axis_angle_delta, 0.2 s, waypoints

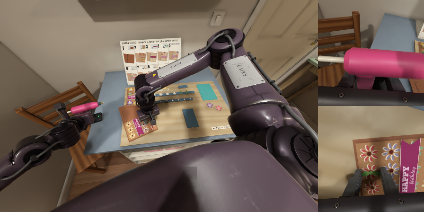R 411 -87 27, 0 0 -100, -6 100 0, 35. L 529 207 135, 83 -3 -55, -4 -100 0, 47. Base. Head -23 55. Camera 122 -26 599, 53 -22 -82, -38 -92 0

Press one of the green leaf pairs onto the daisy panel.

right position: 0.0 -0.1 -0.1; rotation: 0.91 -0.41 0.03 0.3; gripper: 5.0
left position: 0.0 0.0 0.1; gripper: 4.6
base: 0.0 0.0 0.0
